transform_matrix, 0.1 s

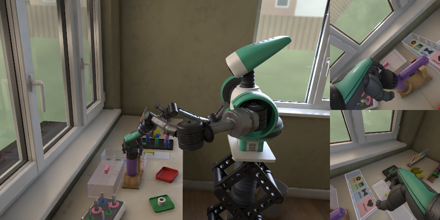R 541 -187 936, 39 32 -86, 63 -78 0, 42, tips 15 8 124, 15 85 125, 6 44 74, -10 40 66, -21 39 59. L 562 94 940, -2 1 -100, -100 2 2, 46, tips 15 -5 124, 15 -89 125, 6 -43 74, -10 -41 65, -21 -39 59. Base. Camera 274 1236 1563, 11 -94 -32, -99 -13 4
right matrix: 0.670 0.629 0.395 0.541 0.543 -0.778 0.316 -0.187 0.506 0.003 -0.863 0.936; gripper: 0.042; thumb: 0.015 0.008 0.124; index: 0.015 0.085 0.125; middle: 0.006 0.044 0.074; ring: -0.010 0.040 0.066; little: -0.021 0.039 0.059
left matrix: -0.020 -1.000 -0.015 0.562 -1.000 0.020 0.009 0.094 -0.009 0.015 -1.000 0.940; gripper: 0.046; thumb: 0.015 -0.005 0.124; index: 0.015 -0.089 0.125; middle: 0.006 -0.043 0.074; ring: -0.010 -0.041 0.065; little: -0.021 -0.039 0.059
base: 0.000 0.000 0.000

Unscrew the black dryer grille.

right matrix: 0.670 0.628 0.395 0.541 0.544 -0.778 0.315 -0.187 0.505 0.003 -0.863 0.936; index: 0.015 0.086 0.125; middle: 0.006 0.043 0.074; ring: -0.011 0.040 0.066
left matrix: -0.449 -0.894 -0.009 0.564 -0.894 0.449 0.002 0.095 0.002 0.009 -1.000 0.942; index: 0.015 -0.088 0.125; middle: 0.006 -0.043 0.073; ring: -0.010 -0.040 0.065
